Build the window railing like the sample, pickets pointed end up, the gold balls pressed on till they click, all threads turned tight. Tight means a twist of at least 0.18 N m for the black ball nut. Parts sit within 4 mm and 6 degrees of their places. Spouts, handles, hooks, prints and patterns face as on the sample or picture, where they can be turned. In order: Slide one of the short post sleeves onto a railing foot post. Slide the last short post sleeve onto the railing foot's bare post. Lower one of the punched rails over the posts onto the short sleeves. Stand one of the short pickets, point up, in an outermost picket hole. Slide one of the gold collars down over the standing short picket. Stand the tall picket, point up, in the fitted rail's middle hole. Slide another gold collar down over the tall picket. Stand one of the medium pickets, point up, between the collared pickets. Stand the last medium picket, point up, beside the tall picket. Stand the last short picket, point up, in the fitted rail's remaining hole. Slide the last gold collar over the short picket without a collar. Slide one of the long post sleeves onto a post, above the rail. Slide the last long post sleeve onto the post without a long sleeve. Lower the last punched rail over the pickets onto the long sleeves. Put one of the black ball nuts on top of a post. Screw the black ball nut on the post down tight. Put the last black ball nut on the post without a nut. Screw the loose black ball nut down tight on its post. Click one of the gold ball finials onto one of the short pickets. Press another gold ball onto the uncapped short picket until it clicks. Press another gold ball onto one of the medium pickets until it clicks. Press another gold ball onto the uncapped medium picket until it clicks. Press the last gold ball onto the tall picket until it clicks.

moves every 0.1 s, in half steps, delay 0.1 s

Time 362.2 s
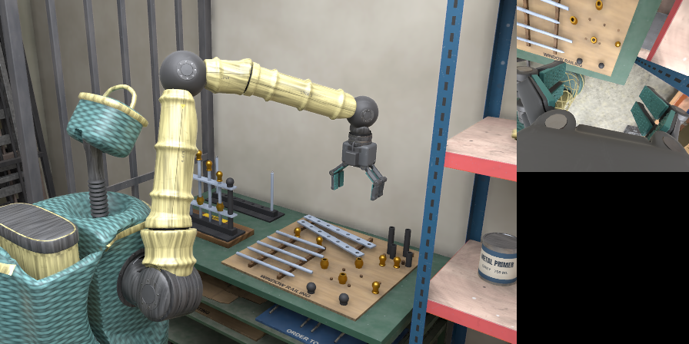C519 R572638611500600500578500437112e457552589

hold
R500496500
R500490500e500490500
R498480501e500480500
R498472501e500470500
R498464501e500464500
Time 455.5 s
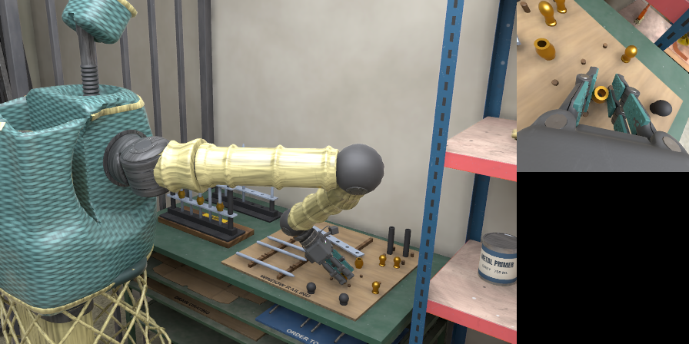C519 R572712632570571489484501401027e558598546

R493468504
R487470520
R480472539
R472464560e514482563
R462454576500498500500e513480575
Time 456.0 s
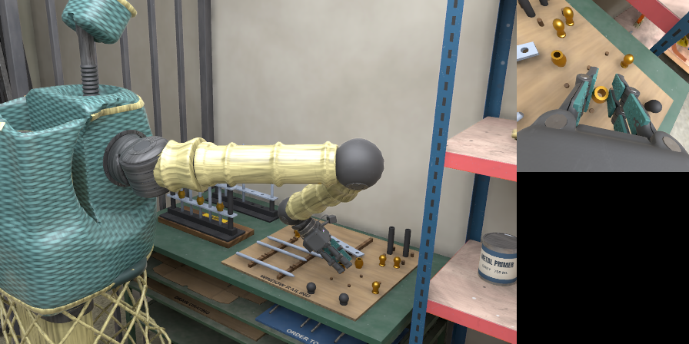C519 R568704637570571490484501401027e559594552

R457450581500496500500
R455450584500496500500
R456450586500494500500
R457450588500492500500
R456450586500488500500e498470578
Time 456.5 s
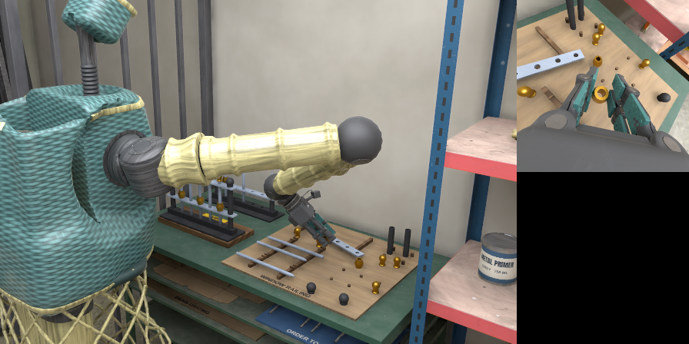C519 R557690660570571493488501401027e562585576

R456448586500486500500e494472574
R457448583500482500500e492470565
R456448586500478500500e489466562
R456450586502476499500e488468558
R456450586502474499500e486464552
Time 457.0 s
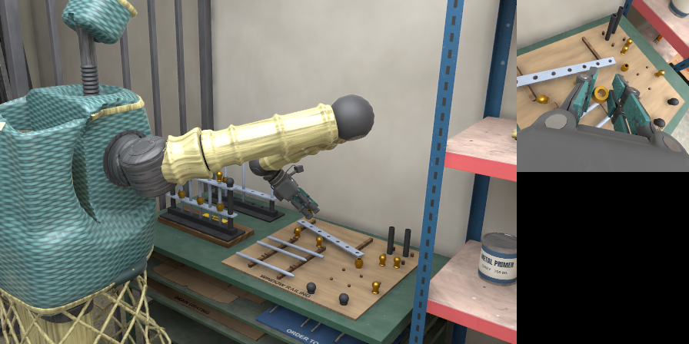C519 R545676684571571504505501400027e559576595

R455448584500472500500e483462549
R455448584500470500500e483464542
R454450586500470500500e483468542
R454452586500470500500e481470543
R454452584500472500500e481470543
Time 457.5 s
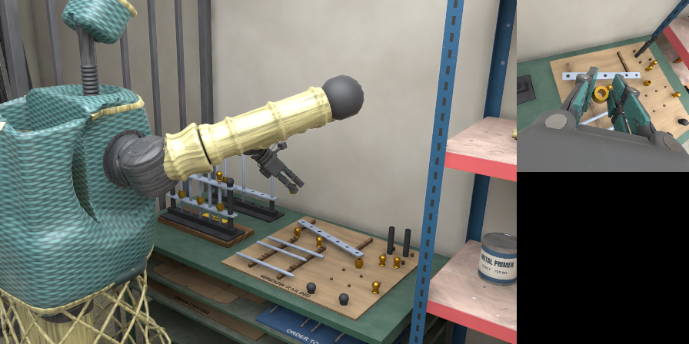C519 R533662708567570522531501405027e554567608

R454452584502474501500e479472543
R454454586502474501500e479474542
R452456587502474499500e476478547
R453458589500476500500e477480548
R451460589500476500500e475482551
